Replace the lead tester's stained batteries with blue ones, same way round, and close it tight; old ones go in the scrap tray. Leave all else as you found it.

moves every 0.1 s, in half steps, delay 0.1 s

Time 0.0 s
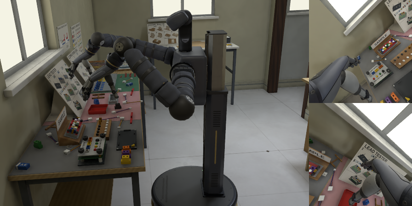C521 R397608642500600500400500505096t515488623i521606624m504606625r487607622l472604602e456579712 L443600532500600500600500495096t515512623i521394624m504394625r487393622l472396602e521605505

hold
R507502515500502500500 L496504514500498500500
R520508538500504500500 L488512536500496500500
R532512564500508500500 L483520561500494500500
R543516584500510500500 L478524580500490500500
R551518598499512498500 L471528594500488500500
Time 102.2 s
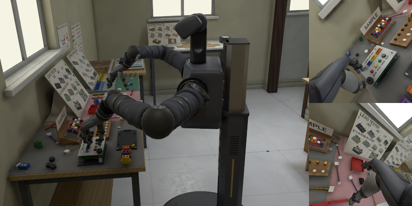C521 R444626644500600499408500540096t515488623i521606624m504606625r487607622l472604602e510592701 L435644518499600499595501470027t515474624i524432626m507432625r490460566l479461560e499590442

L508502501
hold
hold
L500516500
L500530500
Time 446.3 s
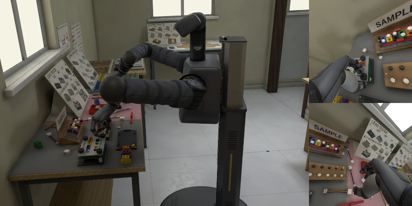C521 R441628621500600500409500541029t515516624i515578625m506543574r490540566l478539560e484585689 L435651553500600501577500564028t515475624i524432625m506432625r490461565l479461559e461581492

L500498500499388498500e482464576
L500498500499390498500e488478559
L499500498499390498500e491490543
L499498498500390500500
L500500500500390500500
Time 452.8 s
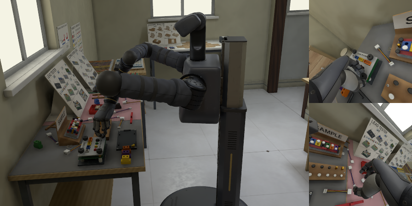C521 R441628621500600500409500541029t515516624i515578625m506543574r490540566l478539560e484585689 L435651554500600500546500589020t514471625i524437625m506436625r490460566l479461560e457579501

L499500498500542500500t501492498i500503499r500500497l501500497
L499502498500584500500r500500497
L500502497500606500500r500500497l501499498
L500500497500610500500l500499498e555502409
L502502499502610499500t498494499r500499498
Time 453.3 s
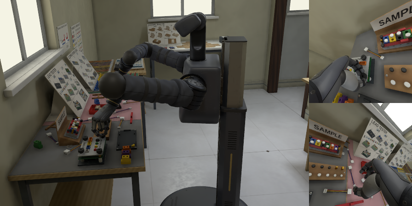C521 R441628621500600500409500541029t515516624i515578625m506543574r490540566l478539560e484585689 L435651553500600500584500554016t516469624i524438625m506439624r490460561l479460555e462578491

L502502499502610499500t496495499
L500504497501602502500t495496499m500501500r500498499e572526415
L500504497503594500500
L502504499502574499500i500503500
L501504502503538500500t500496499
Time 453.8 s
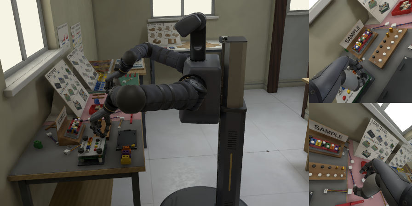C521 R441628621500600500409500541029t515516624i515578625m506543574r490540566l478539560e484585689 L435651553500600499595500468014t516467624i524438625m506438624r490459559l479460554e480583468

hold
L503504503
hold
Lr499500501
Lt501501500i499499500m500497501r499500502l500500502
Lt501506501i500495500m500494501r499499504l500500503
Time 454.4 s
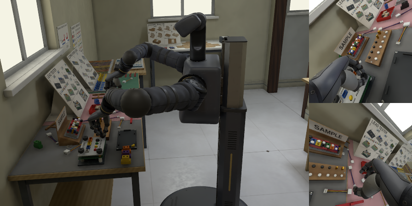C521 R441628621500600500409500541029t515516624i515578626m506543574r490540566l478539560e484585689 L435651553500600500584500446013t514466623i524438625m506439624r490458559l479460554e483584466

Lt501508501i500494500m500493501r500501506l500500503
Lt501508501i500494500r500502504
Li500497500r500502503l500500502
Lt500502500i500499500
hold
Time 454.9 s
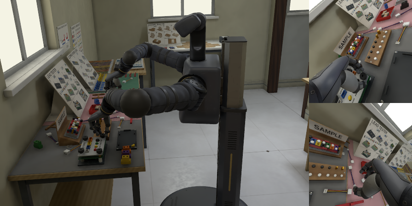C521 R441628621500600500409500541029t515516624i515578626m506543574r490540566l478539560e484585689 L435652553500600500584500446029t515475624i524431625m506432625r490460566l478460558e482585466

L502488499500498500500t500499500l501501501
L500462497500494500500
L501454492500476500500
L504472479500442500500e495476512
L503490469500416500500
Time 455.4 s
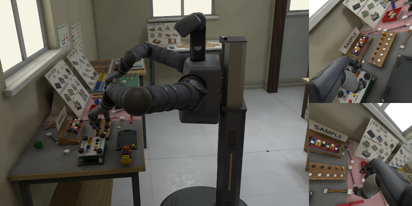C521 R441628621500600500409500541029t515516624i515578626m506543574r490540566l478539560e484585689 L435645552500600500591500458028t515475624i524431625m506432625r490460566l479461559e484583465

L502498465499402498500
L501500463499394498500e453468554
L500500462497392500500e451468561
L502500462497394500500e454476561
L502500462497394500500e459484554
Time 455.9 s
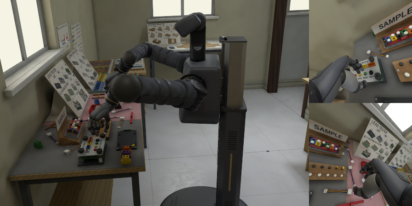C521 R441628621500600500409500541029t515516624i515578626m506543574r490540566l478539560e484585689 L436644542500600501587499550028t515474624i524431625m506432625r490460566l479461559e475575476

L502500462497392500500e464492548
L504502461499392498500e474500534
L504502461499394498500e484488531
L504500461499394498500e491488523
L502498462499392498500e495502507
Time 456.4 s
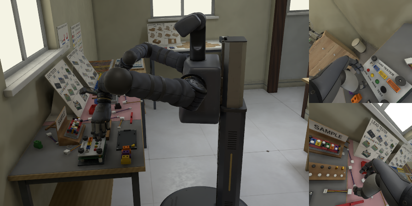C521 R441628621500600500409500541029t515516624i515578626m506543574r490540566l478539560e484585689 L437644531500600500504500600028t515474624i524431625m506432625r490460566l479461559e467573486

L501500460499394498500e498514494
L501502460500398500500e504516483
L502502465500408500500e509514477
L503500472500422500500
L502502477500440500500
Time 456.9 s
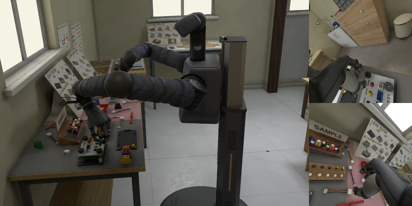C521 R441628621500600500409500541029t515516624i515578625m506543574r490540566l478539560e484585689 L437644521500600500422500562028t515474624i524431625m506432625r490460566l479461559e468575484

L501504486500460500500
L501502494500482500500
hold
hold
L501516502
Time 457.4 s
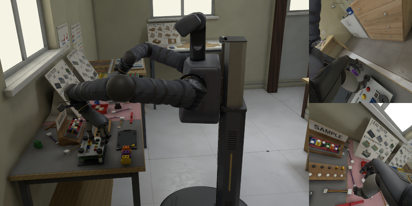C521 R441628621500600500409500541029t515516624i515578626m506543574r490540566l478539560e484584689 L437644519500600500409500541028t515474624i524431625m506432625r490460566l479461559e470577481

L501532502
R500500500 L502534499
L500526500
L500514500
hold
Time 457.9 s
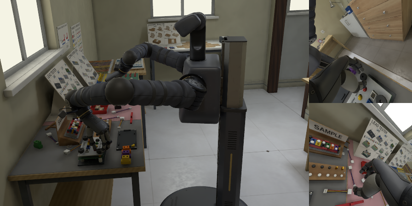C521 R441628621500600500409500541029t515516624i515578626m506543574r490540566l478539560e484584689 L438651519500600500409500541028t515474624i524431625m506432625r490460566l479461559e469580481

hold
Lt500496500i500503500m500504500
Lt500495500i500504500m500505500
Lt500495500i500504500m500505500
Lt500501500i500504500m500504500
Lt500499500i500502500m500501500
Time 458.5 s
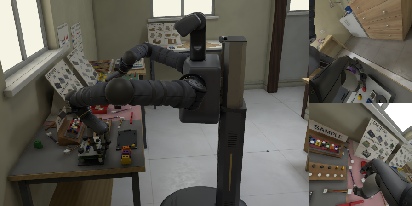C521 R441628621500600500409500541029t515516624i515578626m506543574r490540566l478539560e484584689 L438651519500600500409500541021t515471625i524435625m506436625r490460566l479461559e469580481

Lt500495499m500502499r500499499
Lt501490497i499501499m500503498r500500497l500500497
Lt501494499i500500499m500502499
L503500500500508500500t500494499i500501500m500503499r500500497
L503500500500546500500t500494499i500502500m500504499r500500497l501499498e496490511
L502500499500588500500t500492498m500504499r500500497l501499498
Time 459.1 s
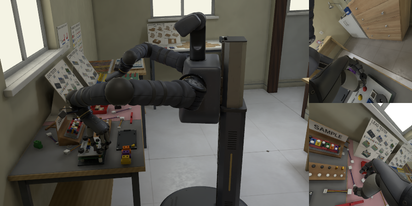C521 R441628621500600500409500541029t515516624i515578626m506543574r490540566l478539560e484584689 L438651519500600500412500547018t515470625i524437625m506437625r490460563l479461556e469580481

L502500499500606500500t500490497i500502499r500500497l501499498
L503500500500610500500t499489497i500502499m500504498r500499497l500500498e511484494
L502500499500610500500t499488497i499503499m500505498l500500498
L502502499497610500500r500499497l500500498
L502502499498612501500l500499498e541498456
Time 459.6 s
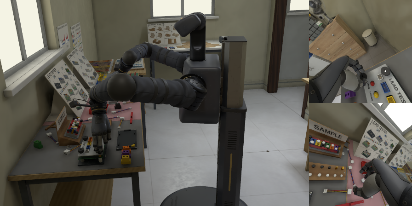C521 R441628621500600500409500541029t515516624i515578626m506543574r490540566l478539560e484584689 L437651519500600501492499600016t517469624i523438624m506438625r490460559l478459553e471576480

L502502499500612500500r500499498
L502502499500612500500t498489496r500499499l500499499e570548422
L503502500500610500500e587584408
L502502499500608500500t497491497r500498499
L500502497500606500500t496495499i500502500m500504499r500499500l501500501
